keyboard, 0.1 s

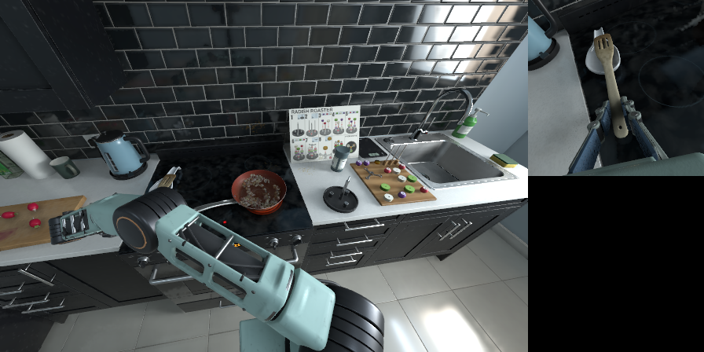R -496 630 457, 5 73 68, 100 0 -7, 23. Base. Camera 670, 0 67 74, 100 0 0

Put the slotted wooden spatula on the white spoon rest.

> z13
